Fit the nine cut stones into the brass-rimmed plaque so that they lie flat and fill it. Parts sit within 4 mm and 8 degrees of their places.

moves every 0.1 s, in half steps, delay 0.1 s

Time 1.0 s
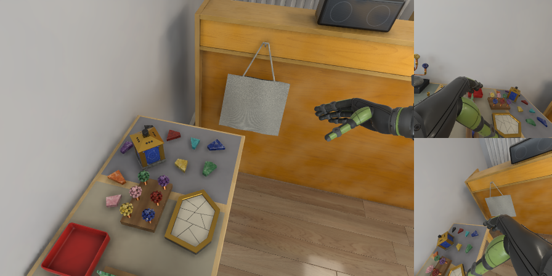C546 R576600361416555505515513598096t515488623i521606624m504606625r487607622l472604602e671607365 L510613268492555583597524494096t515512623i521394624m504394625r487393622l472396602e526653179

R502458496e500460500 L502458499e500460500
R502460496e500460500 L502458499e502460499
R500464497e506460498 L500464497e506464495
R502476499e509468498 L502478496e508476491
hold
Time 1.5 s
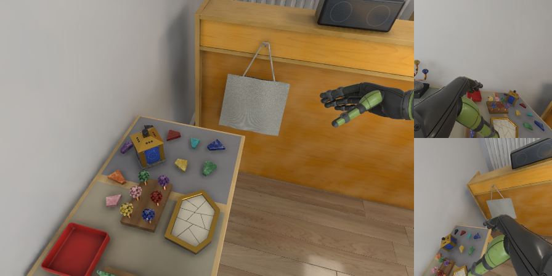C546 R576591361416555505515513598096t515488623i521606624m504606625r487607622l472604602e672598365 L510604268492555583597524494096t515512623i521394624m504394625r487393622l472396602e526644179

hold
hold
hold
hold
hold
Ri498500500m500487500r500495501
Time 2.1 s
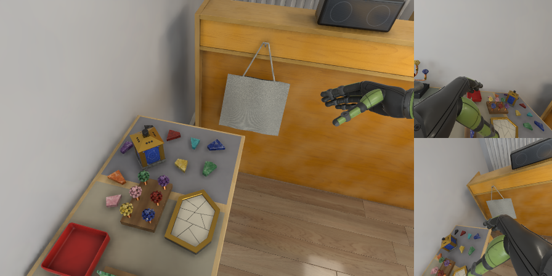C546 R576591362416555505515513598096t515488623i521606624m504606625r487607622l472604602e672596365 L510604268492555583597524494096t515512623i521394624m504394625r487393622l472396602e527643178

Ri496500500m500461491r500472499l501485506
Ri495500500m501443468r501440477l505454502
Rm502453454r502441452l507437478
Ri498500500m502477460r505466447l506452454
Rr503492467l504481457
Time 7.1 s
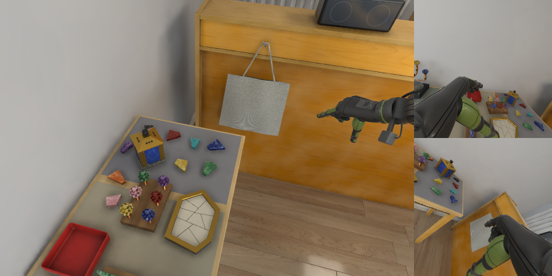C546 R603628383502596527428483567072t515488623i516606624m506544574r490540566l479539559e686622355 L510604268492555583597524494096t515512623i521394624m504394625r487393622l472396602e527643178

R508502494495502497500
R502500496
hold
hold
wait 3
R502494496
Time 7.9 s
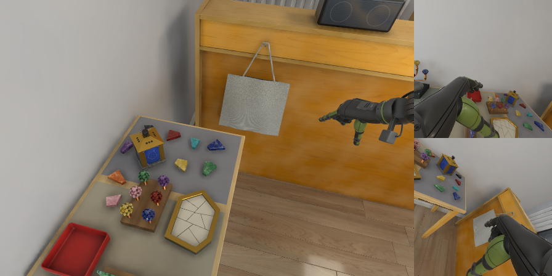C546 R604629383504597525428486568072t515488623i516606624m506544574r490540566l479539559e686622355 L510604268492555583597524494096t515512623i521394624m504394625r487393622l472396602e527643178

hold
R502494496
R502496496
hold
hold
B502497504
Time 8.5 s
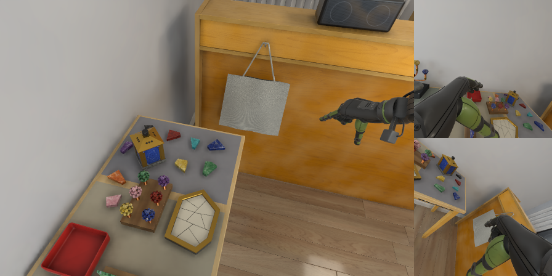C546 R604628382504597525428485568072t515488623i516606624m506544574r490540566l479539559e686622355 L510604268492555583597524494096t515512623i521394624m504394625r487393622l472396602e527643178

B506490512
B513481523
B519473534
B524465544
B529459552
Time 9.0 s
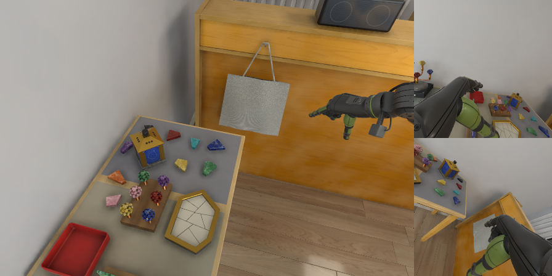C546 R595627388502597526424485563072t515488623i516606624m506544574r490540566l479539559e678622367 L508604268486554583597524500096t515512623i521394624m504394625r487393622l472396602e530643181

B533454559
B536451564
B538449567
B539448568
B539448568
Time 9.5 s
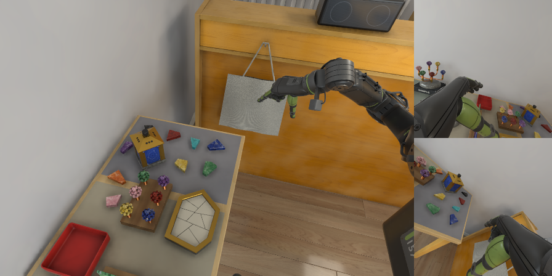C546 R557628409497597525412485544072t515488623i516606624m506544574r490540566l479539559e643622407 L500604272468555577594524522096t515512623i521394624m504394625r487393622l472396602e541643191

B537449566
B534452561
B531457555
B527463548
B522469540
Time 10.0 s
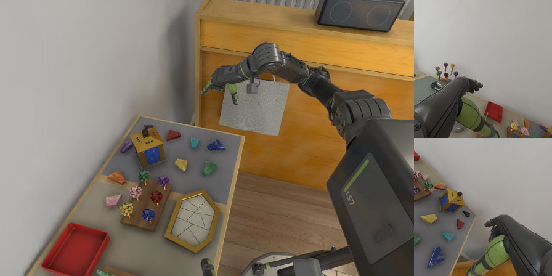C546 R508629421490597523403486520072t515488623i516606624m506544574r490540566l479539559e589622442 L489604274449555566585524546096t515512623i521394624m504394625r487393622l472396602e552643207

B516477530
B510485519
hold
hold
hold
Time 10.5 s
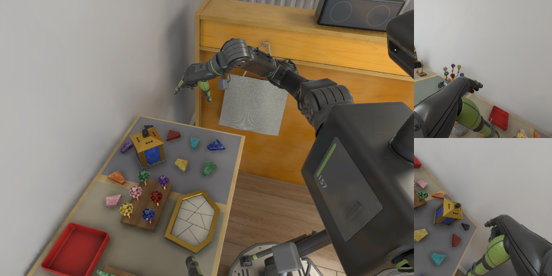C546 R493628422489597522402486512072t515488623i516606624m506544574r490540566l479539559e575622448 L485604274444555562582524553096t515512623i521394624m504394625r487393622l472396602e553643211

hold
R497502503
hold
hold
hold
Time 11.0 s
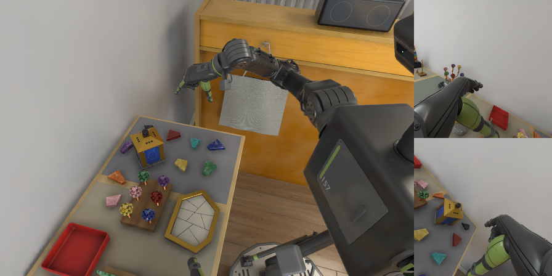C546 R493628421489597523402486512072t515488623i516606624m506544574r490540566l479539559e576622448 L486604273444555562582524553096t515512623i521394624m504394625r487393622l472396602e552643211

hold
R506516495502500499500t500504501i500496501
R506542495502500496500t500512501i500489501
R503566495503502495500t500511501i500488501
R502580496505502493500t500513500i500486500
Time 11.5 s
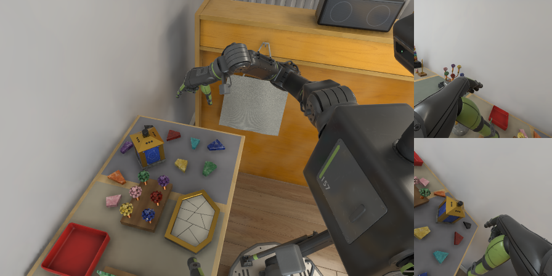C546 R494635421491597524402487512060t515496624i516597625m506544574r490540566l479539559e578626447 L486604273444555562582524553096t515512623i521394624m504394625r487393622l472396602e553643211

R502584496505500493500t500512500i500487500 L502498499
R503586495505500493500t500513500i500487500
R505586496505502493500t500514500i500487500e517512496
R505586496504502492500t500511500i500495500e510510497
R502586496504502492500t500503500i500495500
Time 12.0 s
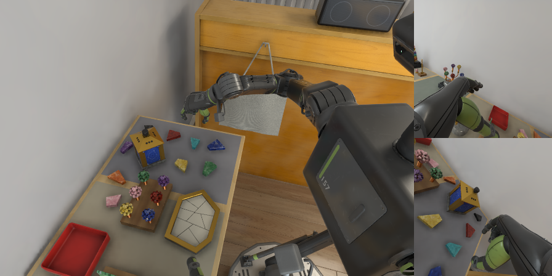C546 R494657420497596528401493513034t515512624i516579625m506544574r490540566l479539559e582630445 L486604273444555562582524553096t515512623i521394624m504394625r487393622l472396602e552643211

R502582496505502493500t500502500
R505566496503500495500t500502500
R505546496503500497500t500503500i500497500r500501499
R503524497i499499500r500501500
R502504499500500500500t500505499i500495499m500500499r500500499
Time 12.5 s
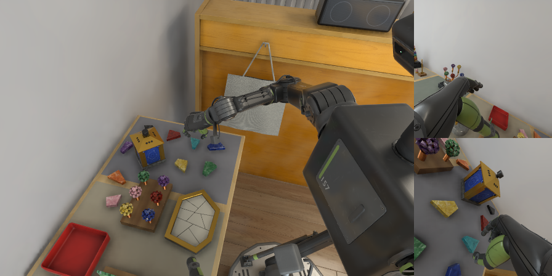C546 R495677420503595531401499514025t515519624i516574625m506544574r490540566l479539559e582635443 L485604273444555562582524553096t515512623i521394624m504394625r487393622l472396602e552643211

Rt499500500i500501500m499500500r500500501
R502496499t500499500m500500501
Rm500500501
Rt500499500
hold
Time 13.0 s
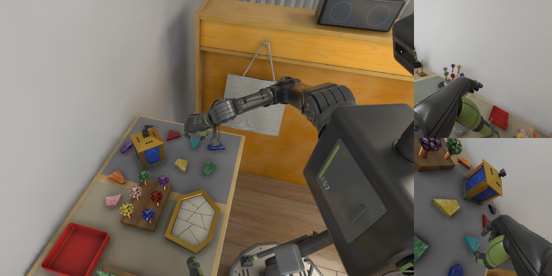C546 R495678420503595531401499514024t515520624i516574625m506544575r490540566l479539559e582636443 L486604273444555562582524553096t515512623i521394624m504394625r487393622l472396602e552643211

hold
R500512503
R498526504
R498534501
R500534500
R502526499
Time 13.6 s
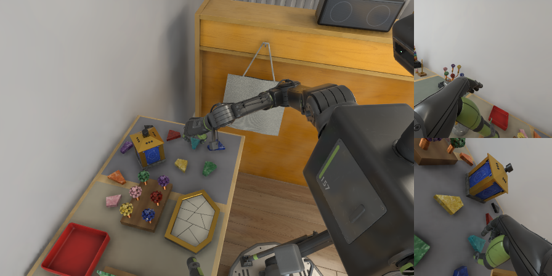C546 R494684420504595531401499514024t515520624i516574625m506544575r490540566l479539559e583638441 L486604273444555562582524553096t515512623i521394624m504394625r487393622l472396602e552643211

R503518497
R503510497
hold
R504508502500498500500
Rt503500500
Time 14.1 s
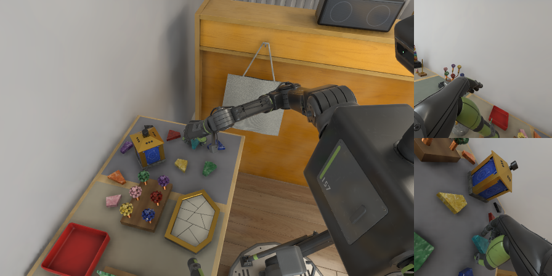C546 R494687420503595531401499514024t513520624i515574625m506544575r490540566l479539559e583640440 L486604273444555562582524553096t515512623i521394624m504394625r487393622l472396602e552643211

Rt503500501
Rt503500501i499499500
Rt503501501i500499500
R501510502t503500500
hold
Rt503500500
R504508502t503505500i500496500
R503500500t502505500
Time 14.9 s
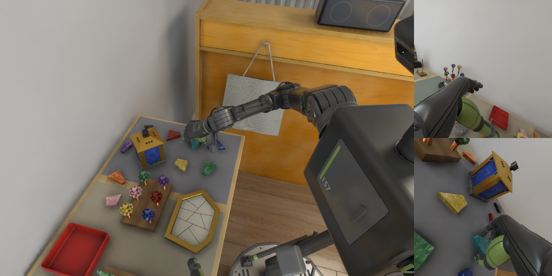C546 R494687420503595531401499513024t513519624i515573625m506544575r490540566l479539559e583640440 L486604273444555562582524553096t515512623i521394624m504394625r487393622l472396602e552643211

R503492500500498500500
R502490499t501504500i500496500
Rt500503500i499496500
Rt500503500i499496500
Rt500503500i500495500
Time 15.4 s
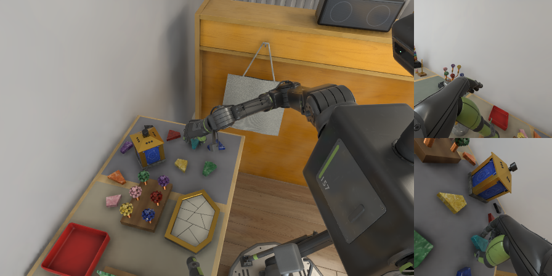C546 R494686420503595531401499513016t515524624i515568625m506544575r490540566l479539559e583639441 L485604273444555562582524553096t515512623i521394624m504394625r487393622l472396602e552643211

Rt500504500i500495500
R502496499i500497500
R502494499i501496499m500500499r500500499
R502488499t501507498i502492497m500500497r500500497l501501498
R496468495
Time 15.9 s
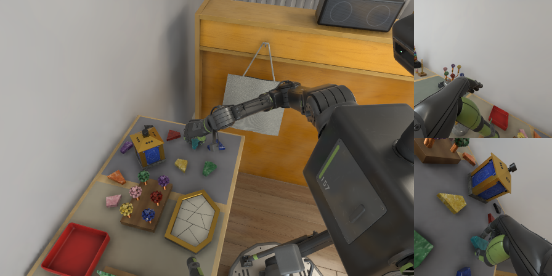C546 R494685420503595531401499513013t515527625i515565626m506544574r490540566l479539559e583639441 L486604273444555562582524553096t515512623i521394624m504394625r487393622l472396602e552643211

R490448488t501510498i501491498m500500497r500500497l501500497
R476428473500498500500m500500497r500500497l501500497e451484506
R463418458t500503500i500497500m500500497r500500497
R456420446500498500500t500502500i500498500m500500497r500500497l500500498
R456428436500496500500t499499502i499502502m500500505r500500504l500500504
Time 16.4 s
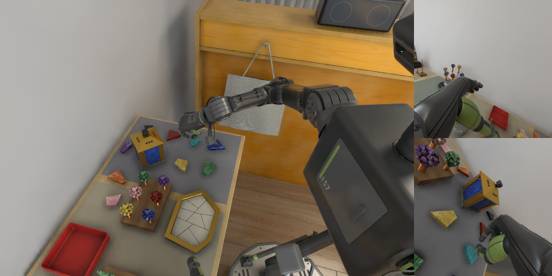C546 R488671415502595531401499512000t516535623i517556624m506544570r490540562l479539555e573636442 L486604273444555562582524553096t515512623i521394624m504394625r487393622l472396602e552643211

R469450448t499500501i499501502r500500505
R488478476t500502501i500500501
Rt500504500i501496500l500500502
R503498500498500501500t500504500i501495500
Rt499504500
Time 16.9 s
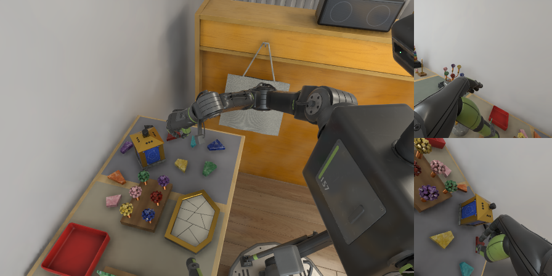C546 R482660405502595532400499510000t515537624i516555625m506544574r490540566l479539559e558640436 L486604273444555562582524553096t515512623i521394624m504394625r487393622l472396602e552643211

Rt500504500i500496500
R503498500t500496500i499502500
R512504511500504500500t500483500i498521500
R521514526500510500500t500480500
R531526542500518500500i499520499
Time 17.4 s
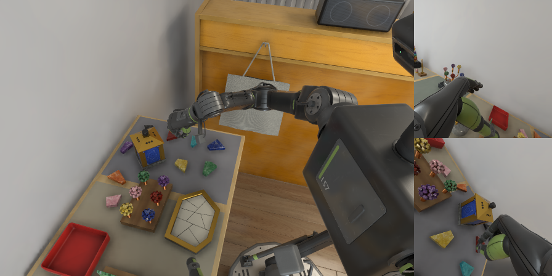C546 R483662407503595531401499512007t515531625i515562627m506544574r490540566l479539560e562639438 L485604273444555562582524553096t515512623i521394624m504394625r487393622l472396602e552643211

R538536554500522500500i500507499
R540546555500524500500
R537550550501524502500
R528544534501518502500
R518536522500514500500
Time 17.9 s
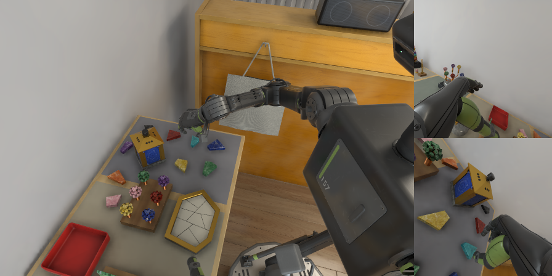C546 R493674420509595530405499532024t515519624i515574626m506544574r490540566l479539560e575638441 L486604273444555562582524553096t515512623i521394624m504394625r487393622l472396602e552643211

R508520509
R504504502
hold
hold
hold
R500514500
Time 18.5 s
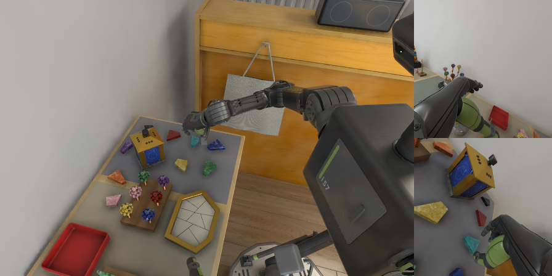C546 R494678422510595529407499537024t515519624i515574626m506544574r490540566l479539560e577639441 L486604273444555562582524553096t515512623i521394624m504394625r487393622l472396602e552643211

R498530501
R500534500
R503532497
R502526499
R503518500
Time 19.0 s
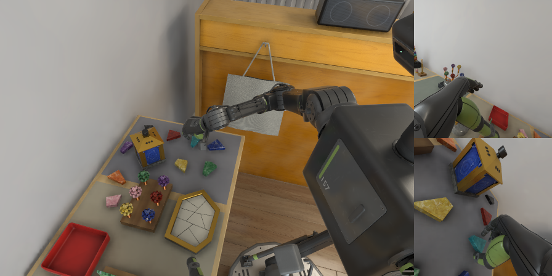C546 R493686422510595529407499537024t515519624i515574626m506544574r490540566l479539560e578642439 L486604273444555562582524553096t515512623i521394624m504394625r487393622l472396602e552643211

R503508497
R504508499t501501500
hold
L501498502
Rt503500500
hold
Ri500500499
Rt504501500
Rt503505501i500495500
R503498500t502504501i500496501
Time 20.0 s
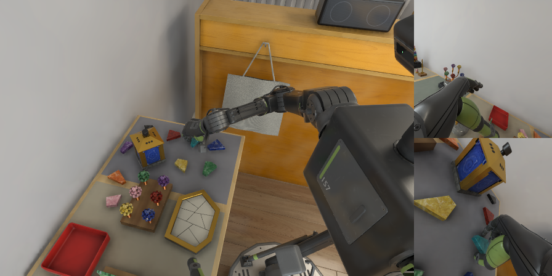C546 R493687422510595529407499537024t513520624i515574625m506544574r490540566l479539560e578643438 L486604273444555562582524553096t515512623i521394624m504394625r487393622l472396602e552643211

R503490500502498499500
Rt501506500i500495500
R502494499t500506500i500493500
Ri500493500
Ri500496500
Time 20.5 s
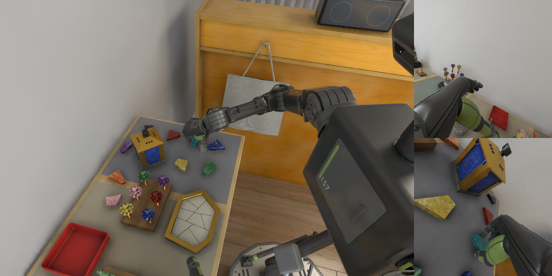C546 R493686422511595530407499536014t515526625i515567626m506544574r490540566l479539560e578642439 L485604273444555562582524553096t515512623i521394624m504394625r487393622l472396602e552643211

R502496499t500505498i500494498m500500499l500500499
Rt501510497i502490497m500500497r500500497l500500498
R502494499t501514496i502487496l501500497
R502488499t501514496m500500497r500500497
R496466495t501515496i502486496m500500497r500500497l501501497
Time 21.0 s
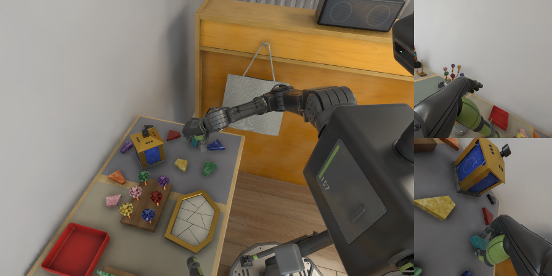C546 R494685422511595530407499536012t515527624i516565626m507544572r490540564l479539558e578642439 L486604273444555562582524553096t515512623i521394624m504394625r487393622l472396602e552643211

R490446488m500500497r500500497
R475428472498496501500m500500497r500500497l500500498
R462418456500492500500i502485495m500500497r500500497l500500498
R456420443500490500500m500500497l500500498
R456426433500490500500t502515496m500500497r500501497l500501498
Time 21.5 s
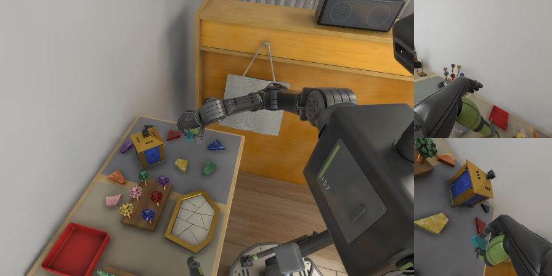C546 R488671417509595530406499533011t515528624i516565626m507544568r490540560l479540554e568641438 L486604273444555562582524553096t515512623i521394624m504394625r487393622l472396602e552643211

R460436422500490500500m500500497l500501498
R467444414500490500500
R479456404500490500500m500501498r499501499l500501499
R490468395498490501500e424488453
R505484391498490501500e432448486
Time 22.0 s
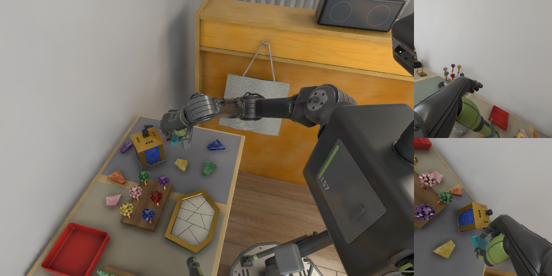C546 R478655395507595531403499523011t515528624i516564625m507544564r490541557l478541552e543644424 L486604273444555562582524553096t515512623i521394624m504394625r487393622l472396602e552643211

R517498394498490501500r500502499e436426497
R529514399498490501500e443432490
R539526405497490500500e448448477
R548536410499490498500e452462469
R553542416499490498500e456474458
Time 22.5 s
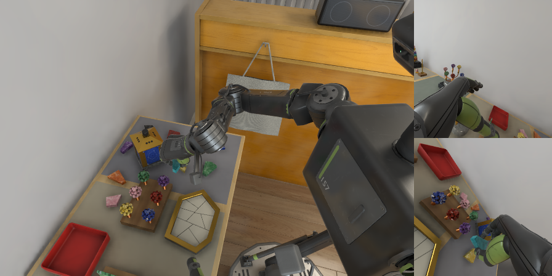C546 R483656366503595531401498514012t515528624i516564625m507545563r490543556l478542551e526629419 L486604273444555562582524553096t515512623i521394624m504394625r487393622l472396602e552643211

R557548421499490498500e460482450
R561550423499490498500e461488442
R563550426497490500500e462490433
R563546431498490501500e464490429
R553534445500492500500e469488433
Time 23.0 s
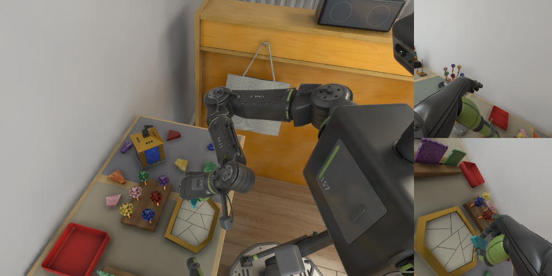C546 R498669344500595531400499504012t515528624i516564625m507545563r490543556l478542551e514624404 L486604273444555562582524553096t515512623i521394624m504394625r487393622l472396602e552643211

R540522460499494498500e479490448
R522510480e489492473
Re498498491
hold
hold
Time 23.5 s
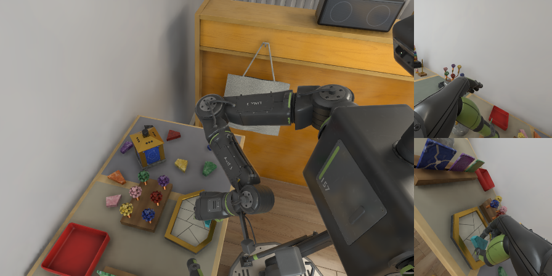C546 R507675335499595531400499500012t515528624i516564625m507545563r490543556l478542551e509622393 L486604273444555562582524553096t515512623i521394624m504394625r487393622l472396602e552643211

hold
hold
R503498500
hold
R503500503
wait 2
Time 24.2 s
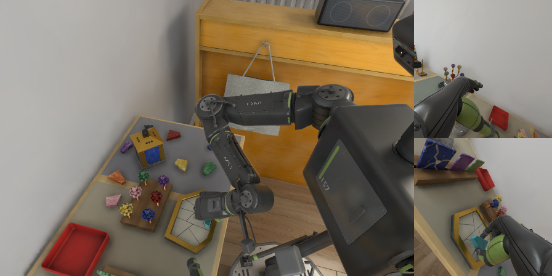C546 R507675335499595531400499500012t515528624i516564625m507545563r490543556l478542551e509622393 L486604273444555562582524553096t515512623i521394624m504394625r487393622l472396602e552643211

hold
R502504506504498499500e497492497
R500510510507498499500e495486494
R501508507e495486494
R503506503e495486494
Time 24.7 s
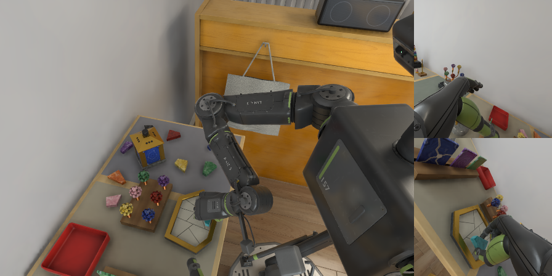C546 R506677336499594534400499499012t515528624i516564625m507545563r490543556l478542551e509621393 L486604273444555562582524553096t515512623i521394624m504394625r487393622l472396602e552643211

R503512500e496492495
R501516502501500502500e497496493
R501516502e497496493
R501512502500500500500e497492493
R503506500e495488494
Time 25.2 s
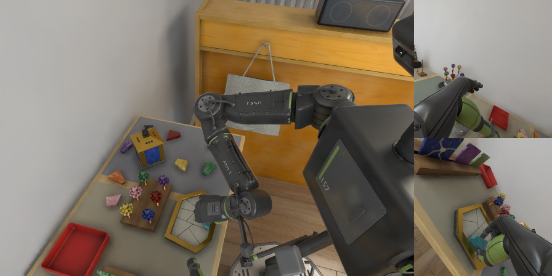C546 R507681337499594535400499499012t515528624i516564625m507545563r490543556l478542551e508619391 L486604273444555562582524553096t515512623i521394624m504394625r487393622l472396602e552643211

R507502499e495488491
hold
hold
hold
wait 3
R501500502t501511497i501489497e497492497
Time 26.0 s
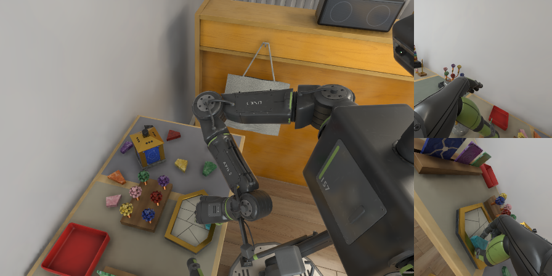C546 R507682336499594535400499499012t515528624i516564625m507545563r490543556l478542551e507617389 L486604273444555562582524553096t515512623i521394624m504394625r487393622l472396602e552643211

Rt500504499i500496499e496488495
Rt500499500i500501500
R501498502t500497500i500503500
R501490502t501495500i501504500
R500480503t501484500i501515500m500499505r500498504l500499501
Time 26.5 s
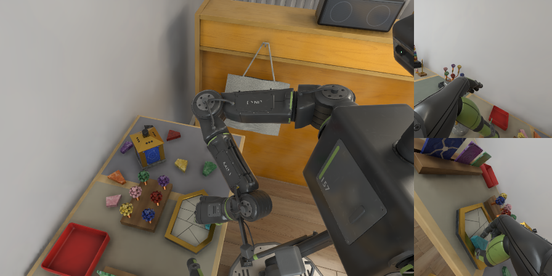C546 R507682336499594535400499499014t515526624i515567626m507545563r490543556l478542551e507615389 L486604273444555562582524553096t515512623i521394624m504394625r487393622l472396602e552643211

R492470506497500503500t500487500i500513500m500500506r500499504l501498505
R483464508493500503500t499492500m500500506r500498507l500499504
R478464510482498507500m500500506l500499503
R476468514472496510500r500500503l500500502e517470566
R470470517469496515500m499499504r500500502
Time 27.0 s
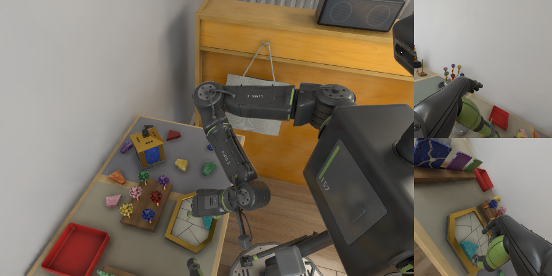C546 R503675337496596528400497498034t515513624i515580626m507545570r490541562l478540556e507611395 L486604273444555562582524553096t515512623i521394624m504394625r487393622l472396602e552643211

R463468517468496518500r500500502l501500502
R451464522469496519500
R438462525472496520500r500500502l500500502
R425460525478496520500
R415458525485498520500e532476546
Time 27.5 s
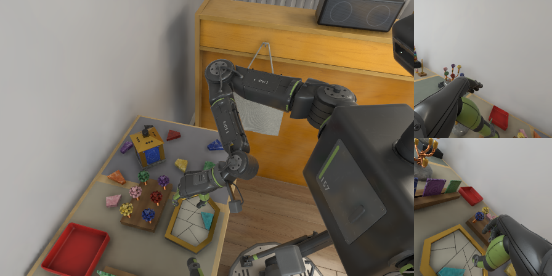C546 R490666341480598499402480498034t515513624i515581626m506544574r490541565l479540558e517605416 L486604273444555562582524553096t515512623i521394624m504394625r487393622l472396602e552643211

R411460523494500515500l501499501
R408464523500500510500
R407468521
R405472523501498502500e500478500
R404476524500498497500e494476492
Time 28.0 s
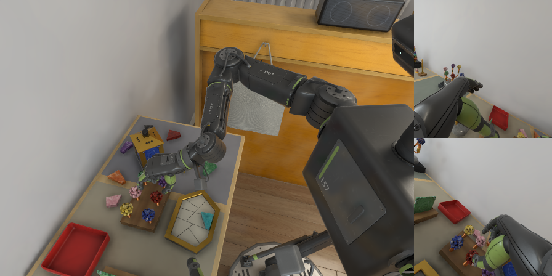C546 R464656347469595493405469498034t515513624i515581626m506544574r490541566l479539560e522600424 L486604273444555562582524553096t515512623i521394624m504394625r487393622l472396602e552643211

R404484524498498491500e487482484
R402498522494498487500e481492477
R405516523490498485500e476498468 Le497502500
R420546518486496483500
R439570513482496481500
